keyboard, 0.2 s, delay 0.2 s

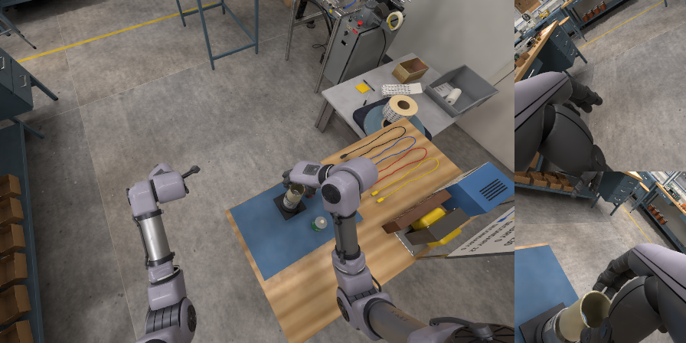R 127 634 237, 0 100 0, -86 0 51, 43, tips 14 17 124, 23 75 125, 5 75 125, -12 43 56, -28 40 51. L -294 702 296, 0 100 9, 74 6 -67, 96, tips 15 12 123, 26 -105 124, 5 -106 125, -16 -106 122, -40 -102 103. Base. Camera 826, 0 90 43, 100 0 0

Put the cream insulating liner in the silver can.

R> f8 s1 x15
